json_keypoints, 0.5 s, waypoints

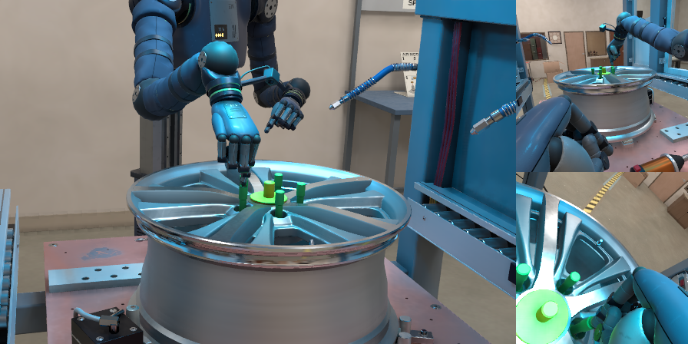R 607 -577 310, 0 0 -100, 84 -54 0, 0, tips 21 44 81, 17 48 124, 6 43 74, -10 40 66, -22 38 60. L 303 -33 269, -14 -71 -69, -71 56 -43, 0, tips 21 -44 80, 17 -47 124, 6 -44 74, -10 -40 66, -22 -39 60. Base. Camera 1280 -1536 648, -54 80 -27, 82 57 5
{"right": {"points": [607.0, -577.3, 429.8, 598.5, -571.8, 309.8, 615.3, -582.6, 309.8], "thumb": [21.3, 43.9, 80.5], "index": [17.2, 47.6, 124.4], "middle": [6.3, 43.4, 74.2], "ring": [-9.9, 40.1, 66.1], "little": [-22.4, 38.3, 60.2]}, "left": {"points": [320.0, 52.3, 351.6, 296.0, -27.0, 264.3, 310.3, -38.2, 272.8], "thumb": [20.9, -43.8, 80.3], "index": [17.4, -46.7, 124.2], "middle": [6.3, -43.7, 74.1], "ring": [-10.0, -40.1, 66.5], "little": [-22.5, -39.0, 60.1]}, "base": [0.0, 0.0, 0.000]}

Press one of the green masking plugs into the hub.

{"right": {"points": [607.3, -576.5, 414.6, 599.0, -571.1, 294.6, 615.8, -581.9, 294.6], "thumb": [21.3, 44.0, 80.6], "index": [17.2, 49.0, 124.7], "middle": [6.3, 43.6, 74.1], "ring": [-10.0, 39.9, 66.2], "little": [-22.4, 38.3, 60.1]}, "left": {"points": [320.8, 53.1, 351.2, 296.7, -26.3, 263.9, 311.0, -37.4, 272.4], "thumb": [21.4, -44.1, 80.1], "index": [17.1, -47.3, 124.6], "middle": [6.0, -44.0, 74.2], "ring": [-10.0, -40.1, 66.4], "little": [-22.2, -38.7, 60.9]}, "base": [0.1, -0.1, 0.000]}
